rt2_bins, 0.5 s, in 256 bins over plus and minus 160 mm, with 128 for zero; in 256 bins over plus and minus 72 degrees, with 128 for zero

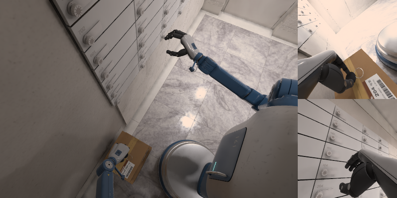R 626 -515 1061, 86 0 -50, 44 -50 75, 60, tips 21 26 176, 30 107 178, 5 107 178, -18 108 173, -39 111 155. L 580 177 582, 1 1 -100, -1 100 1, 12, tips 21 -42 177, 22 -88 178, 9 -64 89, -14 -61 79, -31 -59 72. Camera 396 166 1823, 19 -35 -92, -87 -49 1

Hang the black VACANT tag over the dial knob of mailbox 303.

0 128 128 128 128 128 128 142 128 128 128 128 128 128 128 128 128 128 128 128 128 128 128 131 121 150 137 127 116 255 128 128 128 128 128 128 128 128 128 128 128 128 128 128 128
